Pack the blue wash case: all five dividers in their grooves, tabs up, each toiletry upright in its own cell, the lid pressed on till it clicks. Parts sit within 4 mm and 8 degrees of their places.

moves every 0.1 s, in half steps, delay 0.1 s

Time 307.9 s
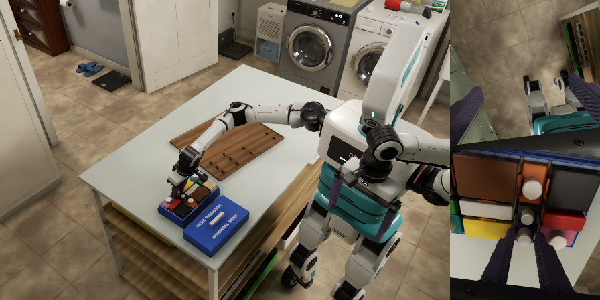C541 R455799520475595519438500421030e517730567 L587697404500600500433500574128e660647407

hold
R501478498500502500500
R508458495500508500508
R527464482497528498500
R548480466492548493500
R559494456489560491500
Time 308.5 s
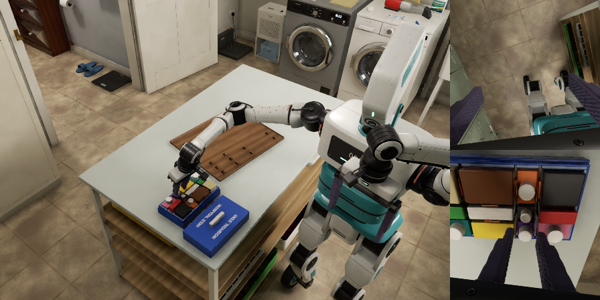C541 R459792517479596521427499432038e517729566 L587697404500600500433500574128e660647407

R563502454489566491500
R566506453488566493500
R565506450487566494500
R565504450488568497500
R563504449487568499500
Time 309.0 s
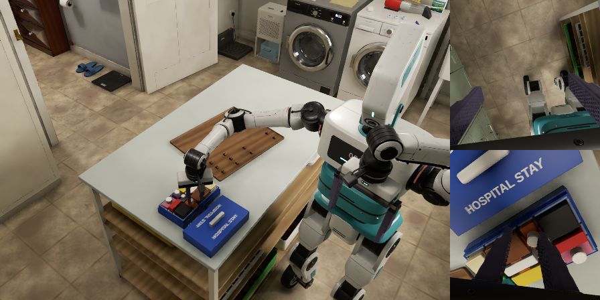C541 R477792504497599516401499487038e515733559 L587697404500600500433500574128e660647407

R560504450486568501500
R558504451486566501500
R555504451486562503500
R549504457490558505500
R537504469493544503500
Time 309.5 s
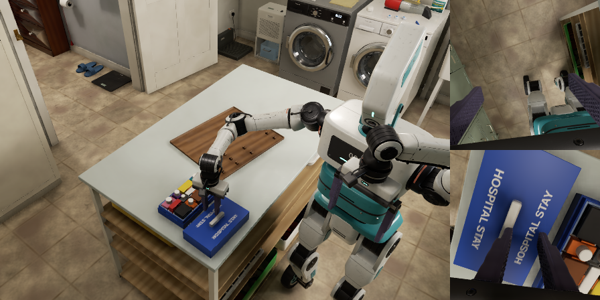C541 R493793491501600503412499548038e517737558 L587697404500600500433500574128e660647407

R525502478495528501500
R512500488497514501500
R502500497
hold
hold
hold
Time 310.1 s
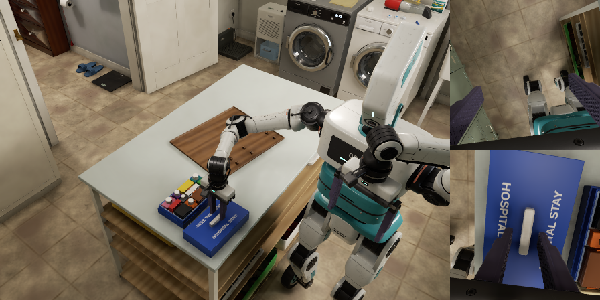C541 R498794487500600500422500563038e518740558 L587697404500600500433500574128e660647407

hold
hold
R499500502
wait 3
R499516502500502500500
R499534502
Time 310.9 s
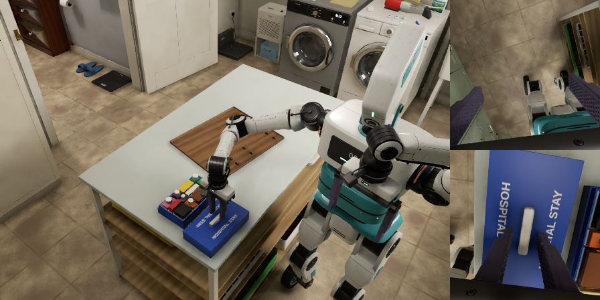C541 R498794487500600500422500563038e518740558 L587697404500600500433500574128e660647407

R499540502
R500534500
R500520500
hold
hold
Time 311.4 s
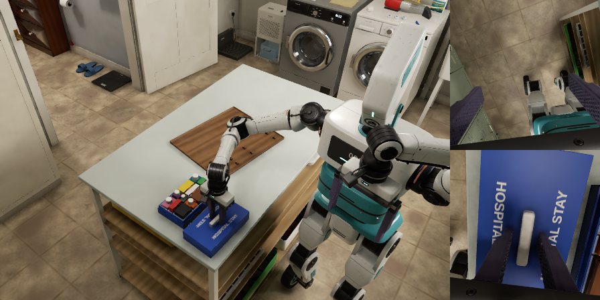C541 R497802487500600500423500564038e519742559 L587697404500600500433500574128e660647407

R500500500500500500462
hold
hold
hold
hold
hold
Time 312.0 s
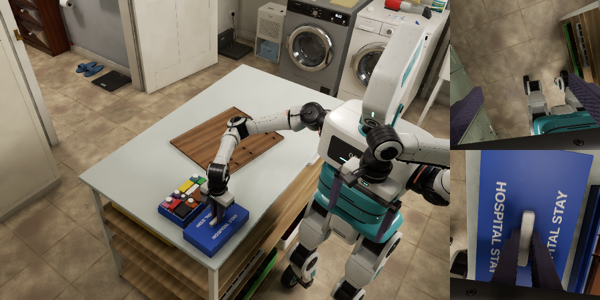C541 R497802487500600500423500564016e519742559 L587697404500600500433500574128e660647407

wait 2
R500482500
R500462500
R498438499
R498418503
R486410520500498500500e486452512
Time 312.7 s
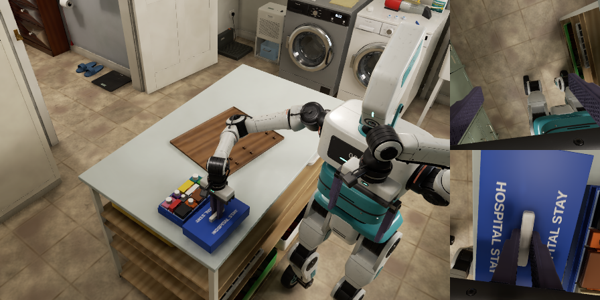C541 R497792487500600500423500564016e518740558 L587697404500600500433500574128e660647407

R472416539500496500500e489436531
R460442555500496500500e499444541
R458470559500496500500e507464542
R470500542500496500500
R483516520
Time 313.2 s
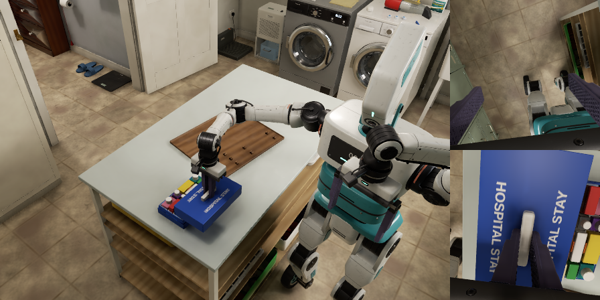C541 R488777499500600500421500561016e516727566 L587697404500600500433500574128e660647407

R493514508
hold
R502500501
hold
hold
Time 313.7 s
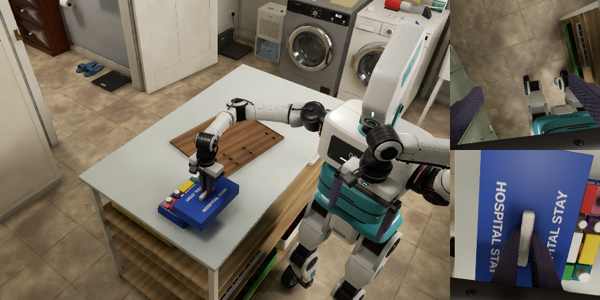C541 R487780501500600500420500561016e517727568 L587697404500600500433500574128e660647407

hold
R487498513
R471498529
R455498548
R443498559500500500500
R439498562
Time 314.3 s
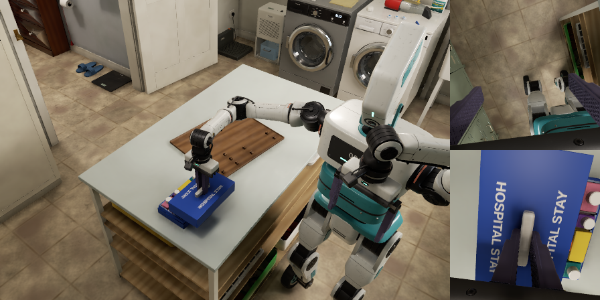C541 R481780507500600500420500560016e518725571 L587697404500600500433500574128e660647407

R444500557
R461504542
R476508525
R487514513
R497518505
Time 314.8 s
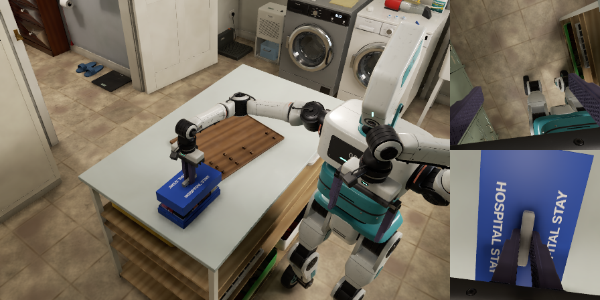C541 R469781520500600500420500560016e520724574 L587697404500600500433500574128e660647407

R499522502
R500526500
R501526498
R503524499
R502514501
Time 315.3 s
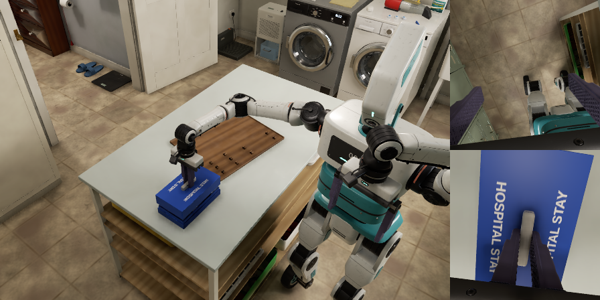C541 R468788521500600500420500560016e520725575 L587697404500600500433500574128e660647407

hold
hold
hold
R500500500
R500504500
R500510500
